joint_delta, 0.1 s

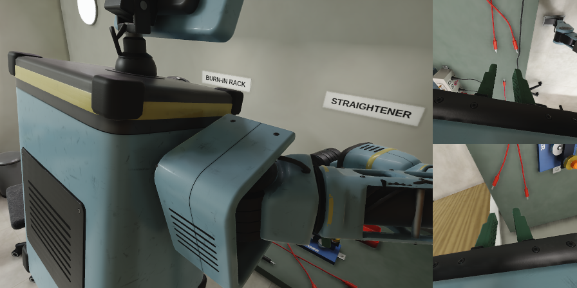R joints 112 63 -119 128 -103 88 -19, 341 -344 183, 0 -29 -96, 100 -8 3, 28. L joints 102 5 -105 108 -97 90 1, 341 0 182, 15 22 -96, -97 23 -10, 28. Torso joints 510. Base. Camera -232 -384 641, 73 55 -40, 63 -78 7

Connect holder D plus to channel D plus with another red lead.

R493498499495499497514500 L496498497496498499509500 B500501500
